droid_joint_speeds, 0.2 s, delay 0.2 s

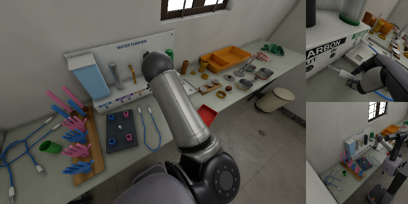R joints 121 0 -17 103 54 19 28, 535 -337 38, 41 6 -91, 16 -99 0, 4, tips 13 26 104, 14 48 106, 6 37 54, -8 34 49. Torso joints 809. Base. Head -29 53. Camera 116 -37 623, 53 -29 -80, -48 -87 0

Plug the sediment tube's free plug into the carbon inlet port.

[0.01, 0.02, 0.03, -0.05, 0.57, 0.04, -0.54, 1.00, 0.000, 0.000, 0.000, 0.000, 0.000, 0.000, 0.000, 0.000, 0.000, 0.000, 0.005, -0.005, -0.001, 0.000, 0.000, 0.00, 0.00, 0.00]
